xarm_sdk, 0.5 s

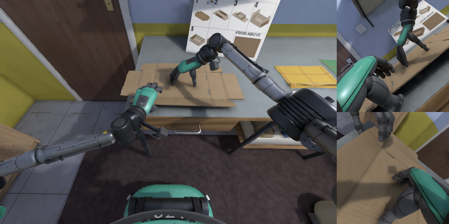R 624 -75 796, 0 3 -100, 10 99 3, 95, tips 15 -9 124, 21 101 126, 4 101 125, -13 103 121, -27 98 105. L 502 48 821, 60 -18 -78, -75 23 -62, 56, tips 15 -12 124, 21 -82 125, 4 -82 125, -13 -83 122, -28 -84 109. Base. Head 0 44. Camera 166 0 1218, 57 0 -82, 0 -100 0
right.set_servo_cartesian([624.3, -74.7, 795.8, 178.5, 0.0, 174.1])
right.set_gripper_position(843)
right.move_thumb(15.0, -9.0, 124.0)
right.move_index(21.4, 101.0, 125.8)
right.move_middle(4.3, 101.2, 125.1)
right.move_ring(-12.8, 102.8, 121.4)
right.move_little(-26.8, 98.2, 105.4)
left.set_servo_cartesian([501.6, 47.9, 821.0, -141.5, 0.2, -107.3])
left.set_gripper_position(491)
left.move_thumb(15.3, -11.7, 124.5)
left.move_index(21.4, -82.4, 125.3)
left.move_middle(3.9, -81.9, 125.4)
left.move_ring(-12.7, -82.9, 121.6)
left.move_little(-27.8, -84.2, 109.4)
base.move(0.0, 0.0, 0.0)
head.move(0.0, 44.0)

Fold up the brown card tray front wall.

right.set_servo_cartesian([623.8, -74.5, 789.5, 177.9, -0.4, 174.1])
right.set_gripper_position(838)
right.move_thumb(15.9, -6.7, 124.9)
right.move_index(21.4, 101.5, 125.8)
right.move_middle(3.8, 105.3, 125.1)
right.move_ring(-12.7, 102.4, 121.1)
right.move_little(-27.5, 101.4, 103.3)
left.set_servo_cartesian([515.3, 47.7, 829.9, -141.5, 0.1, -107.3])
left.set_gripper_position(487)
left.move_thumb(15.2, -12.0, 124.5)
left.move_index(21.4, -82.2, 125.3)
left.move_middle(3.8, -82.5, 125.3)
left.move_ring(-12.7, -82.7, 121.6)
